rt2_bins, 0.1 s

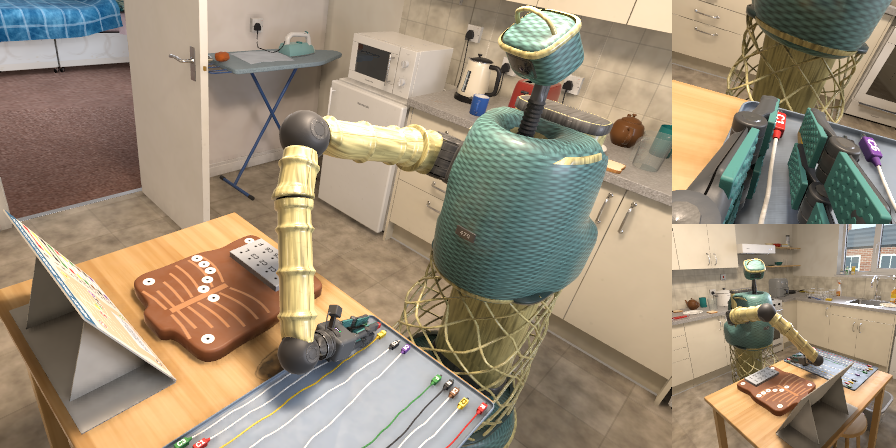R 540 -5 34, -96 -6 -27, -6 100 0, 20. Base. Camera 1241 535 846, -61 -60 -51, -75 65 12

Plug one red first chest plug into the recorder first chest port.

0 125 127 128 128 128 128 213 128 128 128
